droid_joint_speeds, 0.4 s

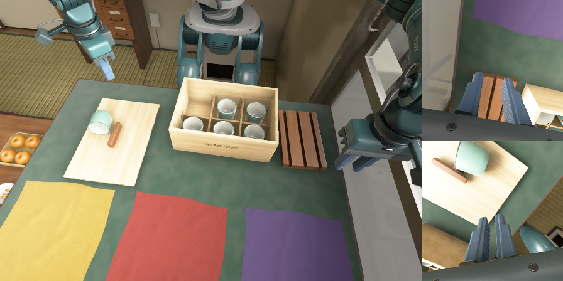R joints 101 63 -97 117 -83 91 -82, 396 -266 914, -3 0 -100, -70 -72 2, 10. L joints 96 39 -94 59 -86 92 -160, 592 324 923, 0 0 -100, 0 -100 0, 26. Torso joints 317. Base. Camera 828 56 1342, -52 -5 -85, -12 99 2

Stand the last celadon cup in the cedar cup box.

[-0.13, -0.21, 0.00, -0.53, 0.19, 0.11, -0.77, 0.78, 0.00, 0.00, 0.00, 0.00, 0.00, 0.00, 0.00, 0.76, 0.000, 0.000, 0.000, 0.000]
